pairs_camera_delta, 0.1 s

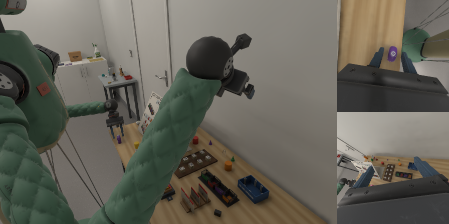R 173 -71 577, 46 13 88, 78 42 -47, 110. L -329 157 1345, 25 96 -10, -93 21 -28, 48. Base. Camera 756, -7 -90 -44

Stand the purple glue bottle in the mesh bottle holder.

R: position x=+0 y=+0 z=+0 | L: position x=+0 y=-1 z=+0 grip=-27 | base forward=+0 left=+0 turn_left=+0.0
